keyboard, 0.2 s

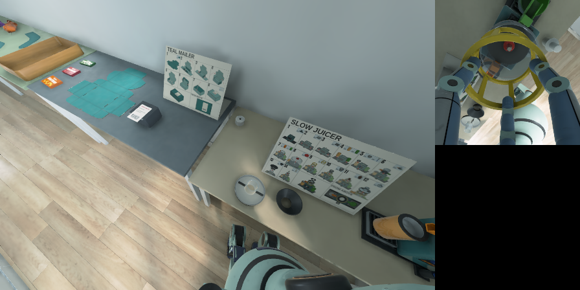R 783 341 -29, -1 100 -2, -43 -2 -90, 74, tips 0 -49 155, 37 21 156, -37 22 157. Base. Camera 1462, 0 85 53, 100 0 0

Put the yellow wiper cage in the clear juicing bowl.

> d3 f4 s7 e1 z49
